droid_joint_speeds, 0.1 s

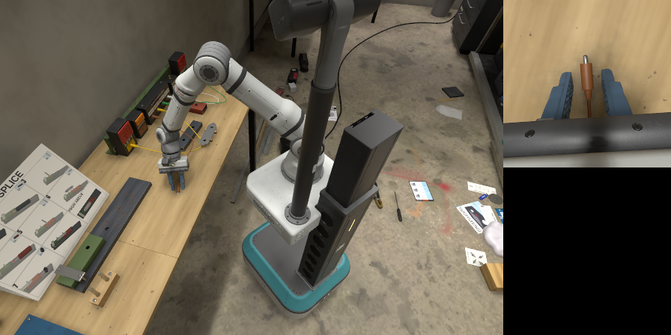R joints -44 43 108 39 44 -137, 341 409 16, -39 23 -89, 51 86 -1, 30. Torso joints 487. Base. Camera -406 578 985, 51 -37 -77, -60 -80 -2

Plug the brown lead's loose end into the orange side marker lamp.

[0.00, 0.00, 0.00, 0.00, 0.00, 0.00, 1.00, 0.000, 0.000, 0.000, 0.00]
